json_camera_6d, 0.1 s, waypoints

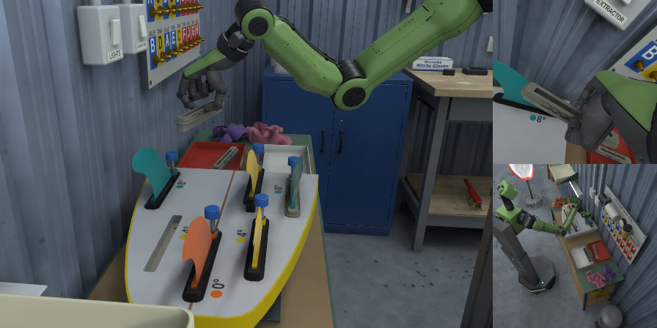R -95 -108 916, -3 94 35, -93 -16 33, 5, tips 18 32 106, 18 61 108, 6 44 63, -10 43 56. Base. Camera 485, 1 -93 -36
{"arm": {"position": [-0.095, -0.108, 0.916], "rotation": [-0.365, 0.311, -0.877, -0.930, -0.156, 0.332], "gripper": 0.005, "thumb": [0.018, 0.032, 0.106], "index": [0.018, 0.061, 0.108], "middle": [0.006, 0.044, 0.063], "ring": [-0.010, 0.043, 0.056]}, "base": [0.000, 0.000, 0.000]}

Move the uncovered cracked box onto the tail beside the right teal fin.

{"arm": {"position": [-0.101, -0.040, 0.901], "rotation": [-0.174, 0.362, -0.916, -0.985, -0.084, 0.153], "gripper": 0.000, "thumb": [0.018, 0.041, 0.103], "index": [0.019, 0.052, 0.103], "middle": [0.006, 0.045, 0.063], "ring": [-0.010, 0.043, 0.056]}, "base": [0.000, 0.000, 0.000]}
